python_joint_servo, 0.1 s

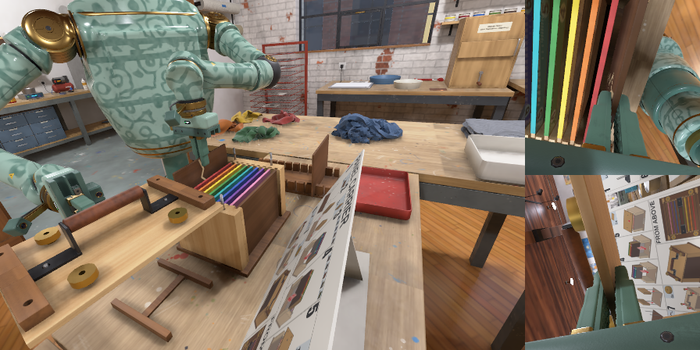R joints 21 57 -53 101 -70 -33 52, 530 -284 230, 96 29 0, 0 0 -100, 8. L joints 66 6 -78 91 106 -122 58, 387 -36 207, 0 0 -100, -90 -43 0, 5. Torso joints 515. Base. Camera 962 -253 457, -73 51 -46, 60 80 -7
right.servo_j([0.359, 0.997, -0.927, 1.763, -1.223, -0.581, 0.910])
right.gripper.move(0.008)
left.servo_j([1.145, 0.097, -1.368, 1.587, 1.849, -2.127, 1.011])
left.gripper.move(0.005)
torso.move(0.515)
base.move(0.000, 0.000, 0.000)

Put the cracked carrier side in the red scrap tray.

right.servo_j([0.354, 0.992, -0.924, 1.761, -1.247, -0.595, 0.934])
right.gripper.move(0.000)
left.servo_j([1.267, 0.101, -1.372, 1.626, 2.001, -2.171, 1.090])
left.gripper.move(0.000)
